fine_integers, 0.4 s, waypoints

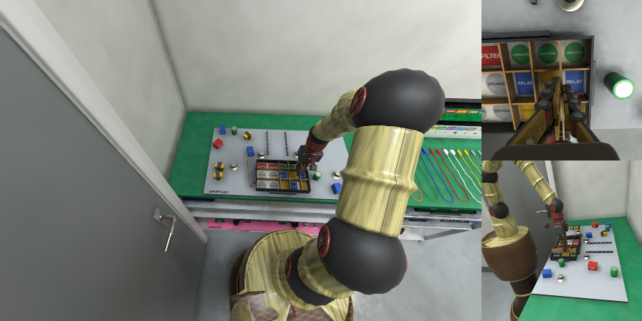R 455 -186 924, 1 1 -100, -21 -98 -2, 2. Base. Camera 45 178 1736, 54 -9 -84, -16 -99 0
45469,-18613,92354,-31099,3224,-67,212,0,0,0

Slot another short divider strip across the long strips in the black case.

45434,-18649,91251,-31094,3217,-31,1,8,29,1
